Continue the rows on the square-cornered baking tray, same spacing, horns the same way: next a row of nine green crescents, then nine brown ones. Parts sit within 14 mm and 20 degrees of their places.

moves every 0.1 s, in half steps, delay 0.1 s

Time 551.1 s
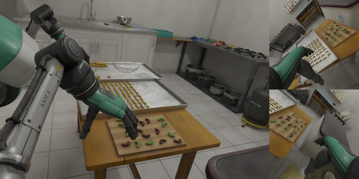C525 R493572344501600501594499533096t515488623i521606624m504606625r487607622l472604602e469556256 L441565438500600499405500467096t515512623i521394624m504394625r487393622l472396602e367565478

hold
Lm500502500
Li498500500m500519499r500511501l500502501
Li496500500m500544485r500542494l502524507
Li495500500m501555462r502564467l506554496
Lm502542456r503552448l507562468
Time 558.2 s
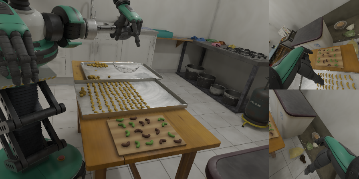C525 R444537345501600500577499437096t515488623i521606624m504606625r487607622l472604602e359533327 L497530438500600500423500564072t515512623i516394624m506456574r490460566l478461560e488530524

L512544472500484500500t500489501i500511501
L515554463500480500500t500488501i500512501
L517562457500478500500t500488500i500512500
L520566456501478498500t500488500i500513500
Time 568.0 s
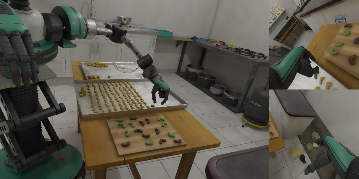C525 R444537345501600500577499437096t515488623i521606624m504606625r487607622l472604602e359533327 L547605456500600500402500518011t515471624i515434626m506456574r491459566l478461560e481539533

L505500474500542500500
L505500474500542500500
L505500474500542500500
L505498474500542500500
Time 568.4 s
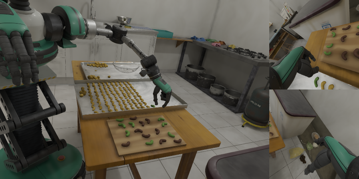C525 R444537345501600500577499437096t515488623i521606624m504606625r487607622l472604602e359533327 L548605451500600501411499546011t515471624i515434626m506456574r491459566l478461560e481539533

L505500474498542499500
L505500474499542502500
L505500474499542502500e513506481
L505500474500542500500
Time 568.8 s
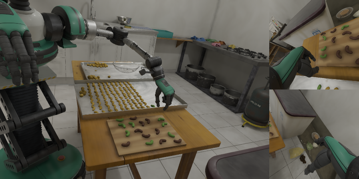C525 R444537345501600500577499437096t515488623i521606624m504606625r487607622l472604602e359533327 L549604445500600501429499570011t515471624i515434626m506456574r491459566l478461560e483541530

L506500477500542500500
L504502476500542500500
L506500477500538500500
L505504480500532500500
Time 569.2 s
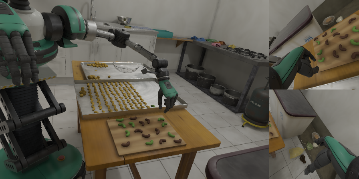C525 R444537345501600500577499437096t515488623i521606624m504606625r487607622l472604602e359533327 L550605440500600500452500588011t515471624i515434626m506456574r491459566l478461560e486544525

L501508485500522500500
L501512492
L501512496
L501508498
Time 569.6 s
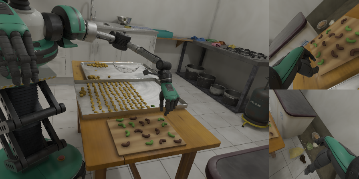C525 R444537345501600500577499437096t515488623i521606624m504606625r487607622l472604602e359533327 L551606438500600500464500593011t515471624i515434626m506456574r491459566l478461560e488546521

L498504499
hold
hold
hold
L491512495
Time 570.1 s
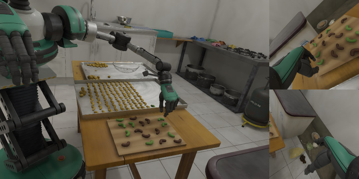C525 R444537345501600500577499437096t515488623i521606624m504606625r487607622l472604602e359533327 L551607437500600500464500593011t515471624i515434626m506456574r491459566l478461560e488547521

L483526488
L482532490
L493528495t500498500i500504500
L500520500t500496500i501506500
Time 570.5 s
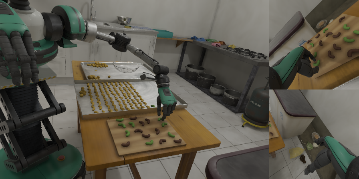C525 R444537345501600500577499437096t515488623i521606624m504606625r487607622l472604602e359533327 L548612436500600500463500593011t515471624i515434626m506456574r491459566l478461560e488548521

L500516500i501506500
L499510502t500496500i501506500
L497512503t500497500i501506500
Lt500497500i501507499
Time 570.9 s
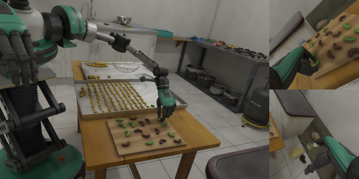C525 R444537345501600500577499437096t515488623i521606624m504606625r487607622l472604602e359533327 L549614435501600499463501593004t515467624i516439626m506456574r491459566l478461560e488549520

Lt500496500i501508499
Lt500496500i501509499
Lt500499500i501506499
L498510506t500496499i501508497m500500499r499500499l501500499
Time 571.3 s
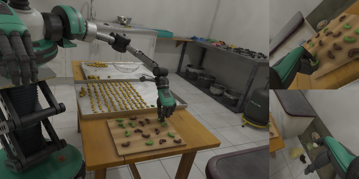C525 R444537345501600500577499437096t515488623i521606624m504606625r487607622l472604602e359533327 L549614435501600499463501593001t515465625i515442627m506456574r491459566l478461560e488549520

L499506504t501495498i502509496m500500497r499500497l501500497
L499494504i501506497
L499482504m500500497r500500497l501500497
L499474502m500500497r500500497l501500497
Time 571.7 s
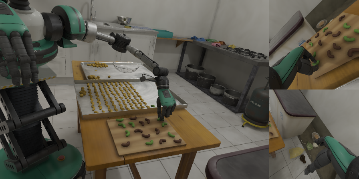C525 R444537345501600500577499437096t515488623i521606624m504606625r487607622l472604602e359533327 L549614435500600500463500593000t515465624i516444626m506456572r490460563l479461557e488549520

L500472500m500500497
hold
L500492500m500500497r500499498l500499499
hold
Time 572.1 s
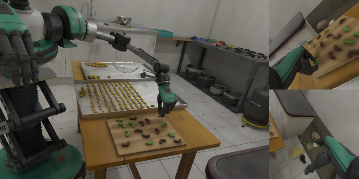C525 R444537345501600500577499437096t515488623i521606624m504606625r487607622l472604602e359533327 L548609436500600500463500593000t515465624i516444626m507456569r490460560l479461555e488548521

hold
L498482506500506500500
L498468512500512500500
L496468524500524500500
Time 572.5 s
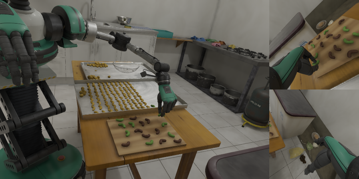C525 R444537345501600500577499437096t515488623i521606624m504606625r487607622l472604602e359533327 L548608436500600500465500594000t515465624i516444626m507456567r490459559l479460554e488547521

L492482533499534502500
L492494540499540502500
L492498540499542502500
L490500539501542503500
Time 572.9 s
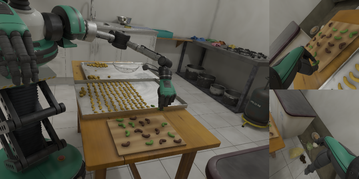C525 R444537345501600500577499437096t515488623i521606624m504606625r487607622l472604602e359533327 L547603443501600500489500599000t515465624i516444626m507456567r490459559l479460554e487546524

L490500539501542503500
L490500541502540501500
L492500542500540500500
L492500542499542502500e505498493
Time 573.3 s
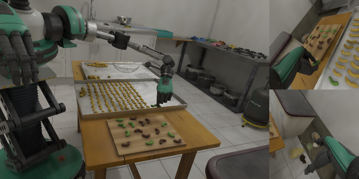C525 R444537345501600500577499437096t515488623i521606624m504606625r487607622l472604602e359533327 L545604450500600500514500599000t515465624i516444626m507456567r490459559l479460554e487546523

L490500539501542503500
L492498540502542501500
L492498540502540501500
L490500539501540503500
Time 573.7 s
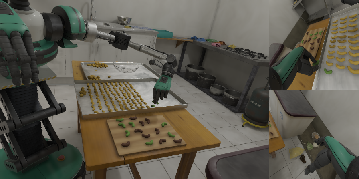C525 R444537345501600500577499437096t515488623i521606624m504606625r487607622l472604602e359533327 L543603459501600500545500589000t515465624i516444626m507456567r490459559l479460554e488546522

L490500539501542503500
L492500540501542503500
L492498540502540501500
L490500539502540501500
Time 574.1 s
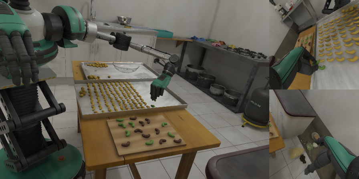C525 R444537345501600500577499437096t515488623i521606624m504606625r487607622l472604602e359533327 L542604467500600500569500572000t515465624i516444626m507456567r490459559l479460554e489547520

L490500539502542501500
L493504538499540502500
L494512536499536502500t502494498i501505499r500499500l500499500
L493534527502522501500
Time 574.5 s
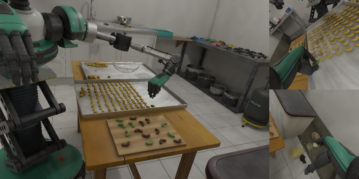C525 R444537345501600500577499437096t515488623i521606624m504606625r487607622l472604602e359533327 L540604475500600499586500550000t515465624i516444626m507456567r490459559l479460554e490547518

L495550515502510501500
L498550506
L499538502t500496499i500505498
L499522502t500499500i500502500
